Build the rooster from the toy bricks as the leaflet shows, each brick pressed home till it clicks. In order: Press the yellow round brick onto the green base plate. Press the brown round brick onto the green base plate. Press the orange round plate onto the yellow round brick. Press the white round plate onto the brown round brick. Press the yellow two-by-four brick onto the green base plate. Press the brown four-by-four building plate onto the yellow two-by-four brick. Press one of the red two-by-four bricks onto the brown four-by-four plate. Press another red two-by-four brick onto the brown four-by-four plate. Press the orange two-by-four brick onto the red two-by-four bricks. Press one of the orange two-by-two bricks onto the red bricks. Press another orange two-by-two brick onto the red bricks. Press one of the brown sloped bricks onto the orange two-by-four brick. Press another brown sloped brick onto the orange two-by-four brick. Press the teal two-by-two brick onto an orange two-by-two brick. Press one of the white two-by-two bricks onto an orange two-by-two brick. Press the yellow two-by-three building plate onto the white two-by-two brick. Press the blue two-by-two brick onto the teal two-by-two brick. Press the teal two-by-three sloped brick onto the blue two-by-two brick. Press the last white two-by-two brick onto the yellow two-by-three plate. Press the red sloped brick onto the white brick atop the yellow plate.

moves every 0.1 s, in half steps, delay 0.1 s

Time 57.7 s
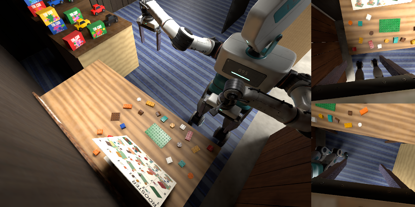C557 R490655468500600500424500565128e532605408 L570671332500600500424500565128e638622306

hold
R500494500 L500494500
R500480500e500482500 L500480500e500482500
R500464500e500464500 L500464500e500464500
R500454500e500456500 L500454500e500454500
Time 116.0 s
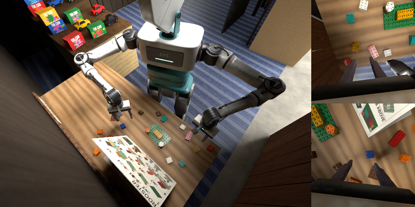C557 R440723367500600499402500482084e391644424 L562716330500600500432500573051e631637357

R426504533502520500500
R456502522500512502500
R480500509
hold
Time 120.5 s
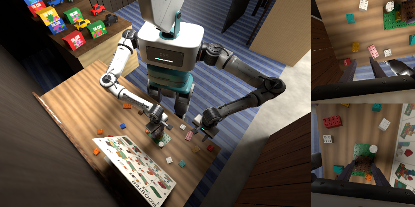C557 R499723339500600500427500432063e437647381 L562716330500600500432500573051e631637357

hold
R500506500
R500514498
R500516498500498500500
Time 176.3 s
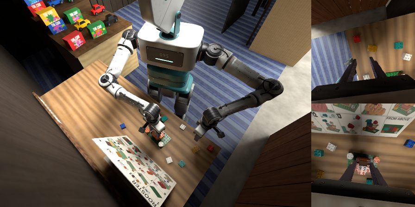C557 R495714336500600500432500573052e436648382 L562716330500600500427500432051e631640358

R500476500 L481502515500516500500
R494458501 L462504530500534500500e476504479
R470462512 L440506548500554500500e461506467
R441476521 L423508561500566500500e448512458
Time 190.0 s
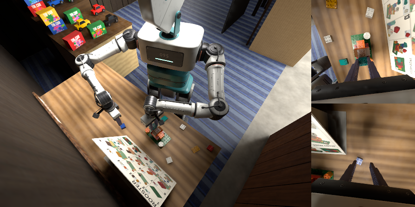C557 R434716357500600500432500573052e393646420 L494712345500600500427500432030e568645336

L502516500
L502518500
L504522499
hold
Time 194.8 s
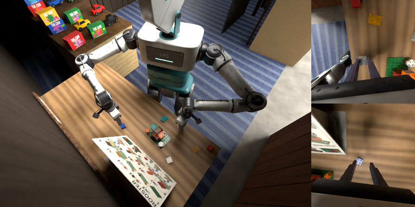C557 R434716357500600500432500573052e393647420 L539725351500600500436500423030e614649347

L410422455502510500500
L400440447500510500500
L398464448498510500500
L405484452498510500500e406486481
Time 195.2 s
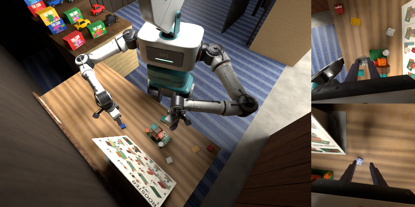C557 R434716357500600500432500573052e393647420 L521709341500600501431501428030e596644338

L429496462
L457502476499504502500
L481506488
hold
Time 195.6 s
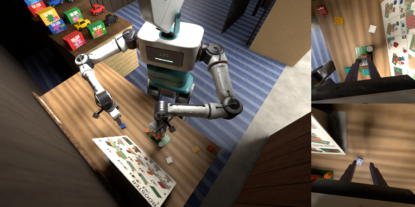C557 R434716357500600500432500573052e393646420 L505706333501600501427501432030e580642335

hold
hold
hold
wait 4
L500512500
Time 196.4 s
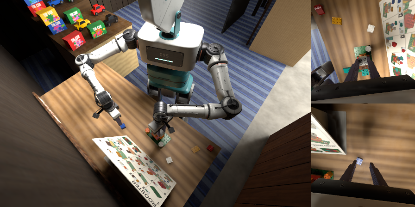C557 R434716357500600500432500573052e393646420 L505707333500600500427500432030e580642335

L500522500
L498522500
L497518503
L497516503
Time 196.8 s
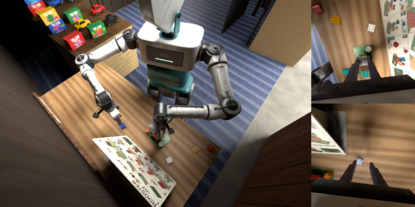C557 R434716357500600500432500573052e393646420 L505711333500600500427500432030e580644335

L498516500
L500516500
L502516501
L502518501
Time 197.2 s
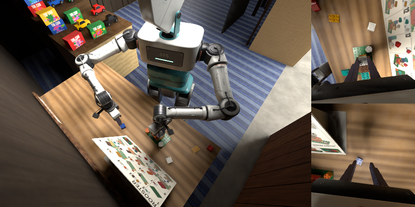C557 R434716357500600500432500573052e393646420 L504714333500600500427500432030e579645336

L502522501
L502518501
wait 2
L502510501
L500502500502500500521
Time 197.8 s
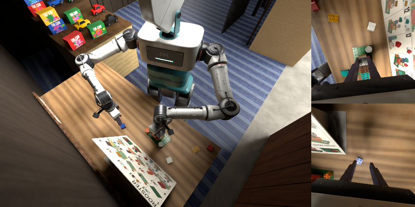C557 R434716357500600500432500573052e393646420 L504715333499600500427499432030e580646336

L500500500
hold
hold
hold
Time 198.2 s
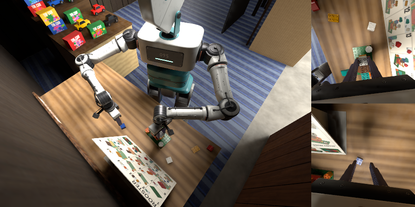C557 R434716357500600500432500573052e393646420 L504715333500600500427500432047e580646336

hold
L500496500
L500476500
L504456499500504500500
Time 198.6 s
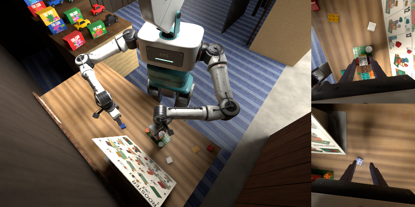C557 R434716357500600500432500573052e393646420 L504714333500600501427500432051e580646336

L519456493498518500500
L540468486500536500500e535476499
L558484477500554498500e552480503
L570498474500566498500e564488508
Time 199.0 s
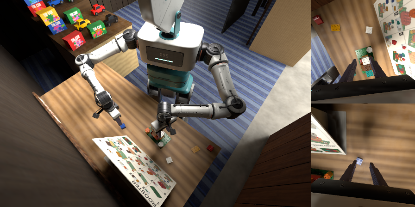C557 R434716357500600500432500573052e393646420 L510705331500600500415500448051e584641335

L574510473500570500500e569494513
L572518473500570500500
L572526473500572500500
L570530474500572498500
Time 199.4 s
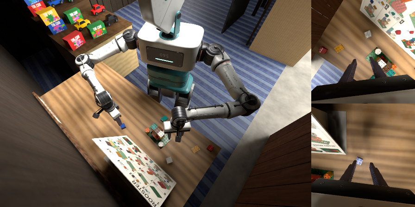C557 R434716357500600500432500573052e393647420 L526708325499600500400499498051e599640338

L568534474500572498500
L566536475500572498500
L568536474500572498500
L566536475500570500500
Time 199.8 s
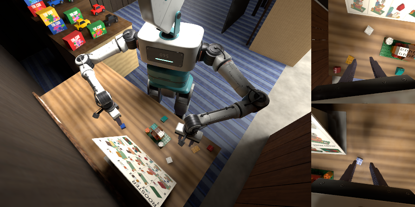C557 R434716357500600500432500573052e393647420 L541715320500600500413500550051e611642343

L560534476500566500500e536498522
L553532480500558498500e527494516
L538522486500542500500e520498513
L523514492500526500500
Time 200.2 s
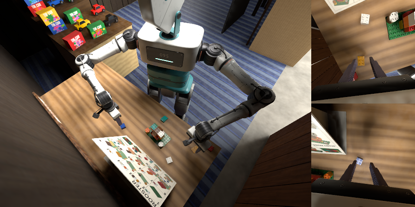C557 R434716357500600500432500573052e393647420 L554723315500600500445500583051e619642348

L511506495500512500500
hold
hold
hold
hold
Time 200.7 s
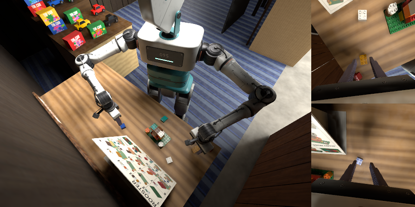C557 R434716357500600500432500573052e393646420 L556724314500600500452499588051e621642349

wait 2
L500522500
L500542500
L500542502
L500530502
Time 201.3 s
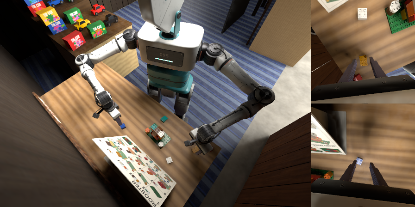C557 R434716357500600500432500573052e393646420 L556728314500600500452500588051e620644349

L502520500
L500510498500500500460
L500504500500500500460
L500502502500500500460
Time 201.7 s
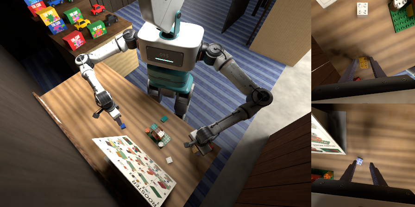C557 R434716357500600500432500573052e393646420 L556733314500600500452499588051e619645349

hold
L500500500500500500465
hold
L500496500500502500500
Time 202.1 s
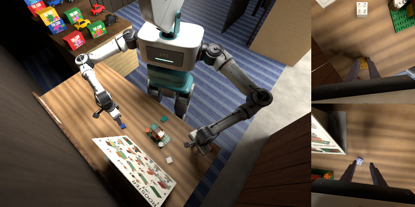C557 R434716357500600500432500573052e393646420 L556733314500600500452499588031e619646349

L496478501500506500500
L489456505500514500500
L464440513500536498500
L439434522500556498500
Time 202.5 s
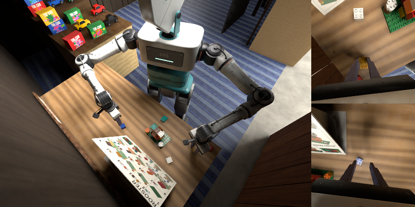C557 R434716357500600500432500573052e393646420 L554727315500600500460500592031e620644349

L421438528500564500500
L413448532500566500500e444480467
L407456534500566500500e433482465
L406462534500566500500e426484467
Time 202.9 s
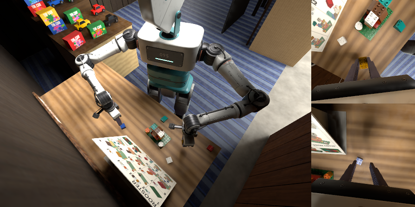C557 R434716357500600500432500573052e393646420 L536714322500600499508501600031e610640343

L404470537502566500500
L404478537502564500500
L411488533500558502500
L423498528499550502500
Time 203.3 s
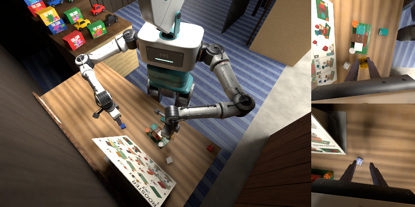C557 R434716357500600500432500573052e393647420 L515708329501600500554499584031e592638336

L445502520500536502500
L466504513500522502500
L485502506500510502500
hold
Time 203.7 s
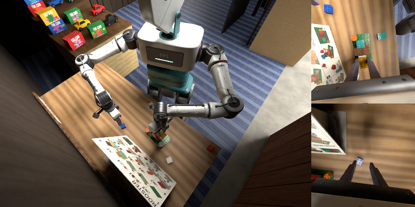C557 R434716357500600500432500573052e393647420 L505708333500600500572500569031e580638335

L500500500
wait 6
L500502498500502500500
hold
L500506498
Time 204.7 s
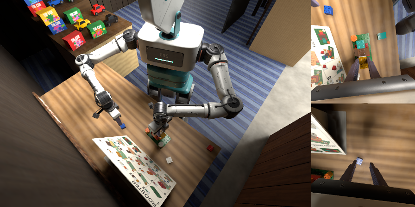C557 R434716357500600500432500573052e393647420 L504709333500600500574500567031e580639335

L500512500
L500516500
L500516500
L500520500
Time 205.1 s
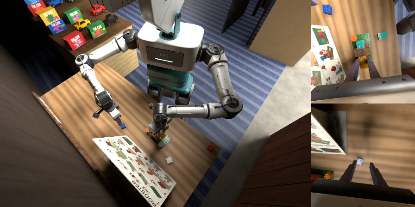C557 R434716357500600500432500573052e393647420 L504710333500600500574500568031e580640335

L502522501
hold
hold
L502510500
L500502500500500498521
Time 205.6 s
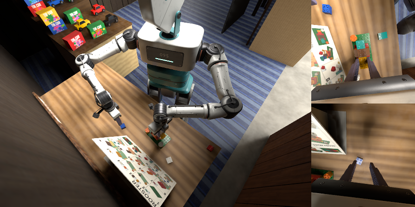C557 R434716357500600500432500573052e393647420 L504711333499600500574501568031e580640335

L500500500
hold
hold
hold
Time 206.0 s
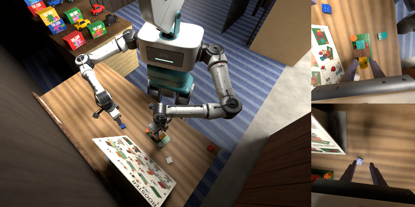C557 R434716357500600500432500573052e393647420 L504711333500600500574500568052e579640335

hold
R500502500 L500496500
R506508499500508500500 L500480500e504486499
R513516495500520500500 L502462500e508472498
R519524493500528500500 L519456501e518476499
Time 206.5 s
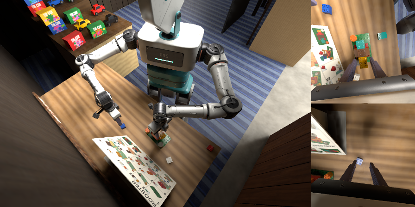C557 R434717357500600500433500575052e394647420 L504709333500600500574500568052e579639335

R521526493500530500500 L542464504e540484502
R517520494500524500500 L574484506e572494508
R511512495500516500500 L599506508e600502518
R505506497498508500500 L607528508e604510527
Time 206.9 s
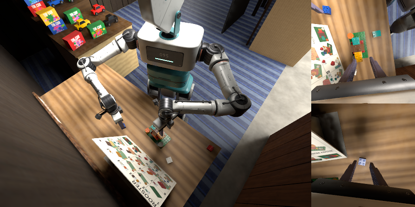C557 R438722356500600501450500586052e396650417 L513702334500600499574500568052e589635335

L603544509502500500500e600516534
R498500500500500500500 L589552508e586516536
L572550506
L550536504
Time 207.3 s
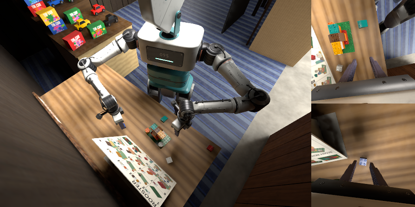C557 R439723355500600500453500588052e396650417 L533709336500600500574500568052e610638343

L530522503
L513510501
hold
hold
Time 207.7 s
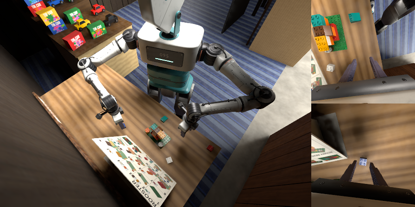C557 R439722355500600500453500588052e396650417 L543716337500600500574500568052e617639347

hold
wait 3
R500524500
R502544500
R502542500e504510499
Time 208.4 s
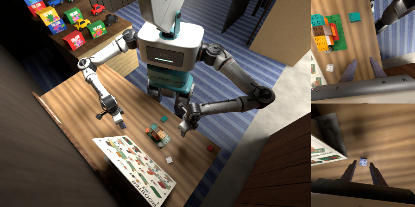C557 R439724355500600500453500588052e396651417 L543716336500600500574500568052e617639347

R500528500
R500518500
R500512502500500500460
R500506500500500500460
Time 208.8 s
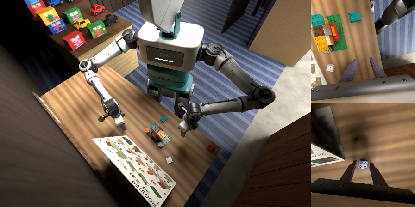C557 R439731355500600500453500588052e397653417 L543716336500600500574500568052e617639347

R500502500500500500460
hold
R500498500500500500460
R500500500500500500469
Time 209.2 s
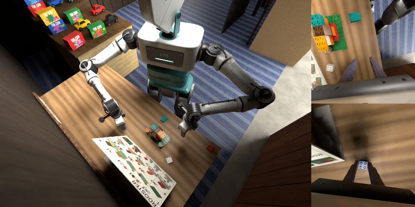C557 R439732355500600500453500588031e397654417 L543716336500600500574500568052e617639347

R501496498
R506474499500498500500
R517448496500496500500
R551430491500492500500
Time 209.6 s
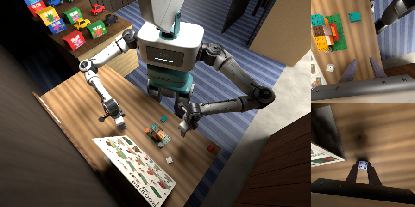C557 R439730355500600500452500588031e397653416 L543716336500600500574500568052e617639347

R585422485500488500500
R604430480500484500500e545476427
R614440477502484500500
R618450478502486500500
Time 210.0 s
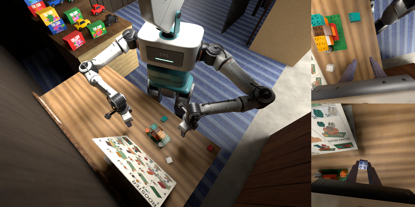C557 R456714352500600499445500583031e403648406 L543716336500600500574500568052e617639347

R620460478500486498500
R616476479500486498500
R606490479500488500500
R577500485498492500500e562492461
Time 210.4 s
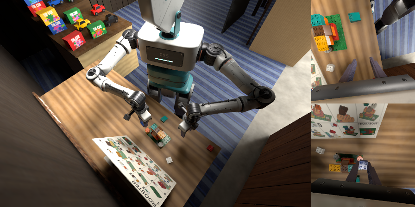C557 R482705347500600501436499577031e420646389 L543716336500600500574500568052e617639347

R547502490498494499500
R521502495
hold
hold
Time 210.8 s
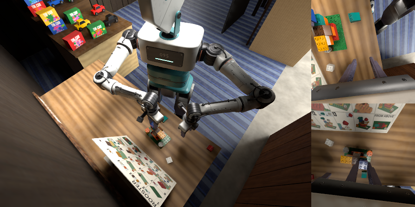C557 R494705345500600500433500574031e430645383 L543716336500600500574500568052e617639347

hold
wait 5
R500506500500498500500
R498512500
R498516500
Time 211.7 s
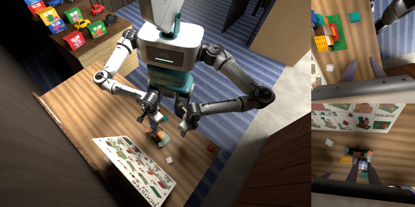C557 R494706345500600500432500573031e430645384 L543716336500600500574500568052e617639347

R500516500
R500516498
R500516498
R498518500
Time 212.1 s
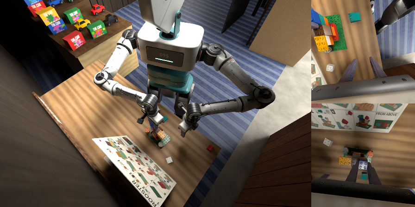C557 R494709345500600500432500573031e430647384 L543716336500600500574500568052e617639347

R498520500
R498518500
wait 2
R498510500
R500502500500500500521
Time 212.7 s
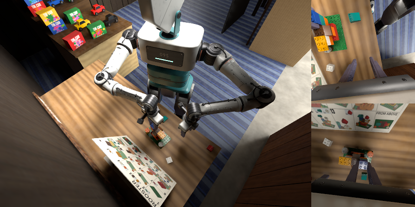C557 R493710345500600500432500573031e430647384 L543716337500600500574500568052e617639347

R500500500
hold
hold
R500496500 L499500502500502500500
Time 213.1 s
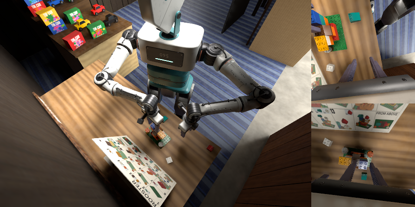C557 R494710345500600500432500573052e429647384 L543716336500600500574500568052e617639347

R500476500 L488502511500514500500
R494456501 L477506522500532500500
R470456505 L461508535500550500500
R441468513 L450510546500562500500
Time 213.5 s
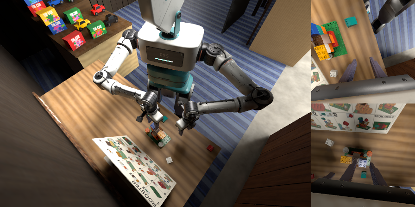C557 R492703345500600500432501573052e429645384 L540717340500600500584500554052e615640345

R410488519 L444510549500568500500
R389508524e418500558 L444510549500570500500
R383524526e416500569 L445510551500570500500
R383534526 L445510551500570500500
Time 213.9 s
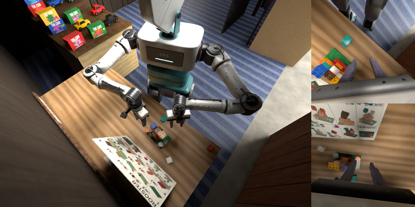C557 R472702349500600499432501573052e414644393 L528719351500600500600500505052e603642340

R384540523 L444512549500568502500e428500483
R388542522 L444512549500568502500e429502487
R396540522 L449508544500562500500
R408536519 L457508540502554500500
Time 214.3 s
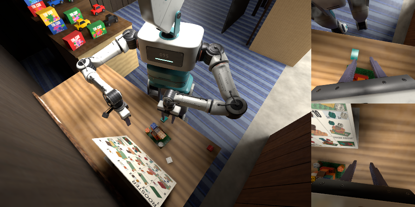C557 R447711354501600500432501573052e399645410 L515721361500600499589500454052e587643336

R434526515500500502500 L470506528502540501500
R461516508 L482504517500524502500
R484508502 L492502508500510500500
R494502501 L499500502500502500500
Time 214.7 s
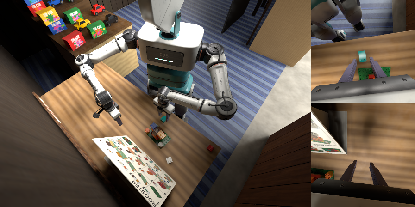C557 R434716357500600500432500573052e393647420 L509722367500600500574500433052e577644335

L500500500
hold
hold
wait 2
L500522500500502500500
